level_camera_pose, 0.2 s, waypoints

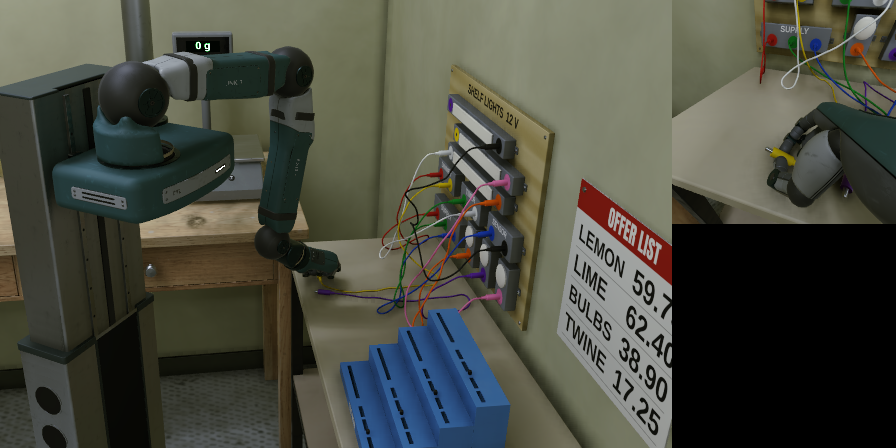R -21 850 1603, -6 80 59, 99 0 10, 1, tips 18 35 106, 19 55 108, 7 45 63. Base. Camera 854, 1 41 91, 100 -2 0
R495712651494580559599500510001t500500500i500500500m500500500 B500500500

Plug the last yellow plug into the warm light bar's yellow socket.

R495714652498573568600500503000t500509496i501491495
